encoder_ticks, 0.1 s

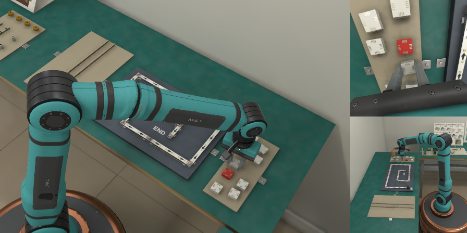R joints 56 6 107 0 66 -48, 413 -525 15, 0 0 -100, 14 99 0, 29. Camera -392 -541 1179, 60 18 -78, 36 -93 7
2687,2119,3270,2049,2801,1498,29

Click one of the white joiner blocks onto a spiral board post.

2687,2115,3263,2049,2812,1498,0
